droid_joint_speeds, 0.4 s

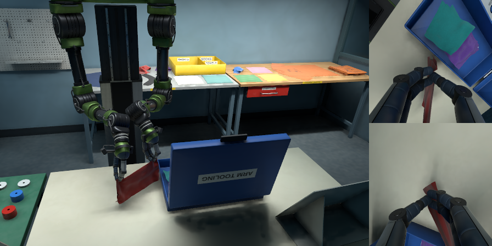R joints -29 5 95 -24 -51 -166, 575 -32 141, 27 -14 -95, -93 -30 -22, 0, tips 0 -6 145, 12 2 146, -12 2 146. L joints -29 -6 110 -43 -83 -116, 459 119 142, 11 8 -99, 78 61 14, 0, tips 0 6 145, 12 -4 146, -12 -1 146. Torso joints 743. Base. Camera 1541 4 864, -87 21 -44, 22 97 3

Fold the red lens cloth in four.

[-0.01, 0.01, -0.02, -0.01, 0.02, -0.01, 1.00, 0.000, 0.000, 0.000, 0.000, 0.000, 0.000, 0.000, 0.000, 0.000, -0.01, 0.00, 0.00, -0.01, -0.03, 0.03, 1.00, 0.000, 0.000, 0.000, 0.000, 0.000, 0.000, 0.000, 0.000, 0.000, 0.000, 0.000, 0.000, 0.000]
